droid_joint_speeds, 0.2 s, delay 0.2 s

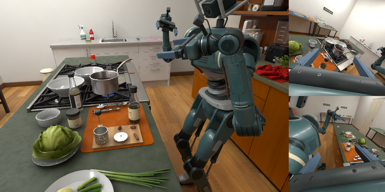R joints 26 52 38 133 -44 90 -27, 245 -224 394, 18 94 -30, 94 -8 34, 110. L joints 23 47 33 128 -79 82 6, 389 282 386, 66 -73 -20, -69 -69 23, 110. Torso joints 465. Base. Camera 590 914 513, -15 -89 -44, -98 17 -1

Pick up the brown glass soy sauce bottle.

[0.00, 0.00, 0.02, 0.01, 0.01, 0.00, 0.01, 0.00, -0.01, 0.00, 0.02, 0.01, 0.01, 0.01, 0.01, 0.00, 0.000, 0.020, -0.051, 0.01]
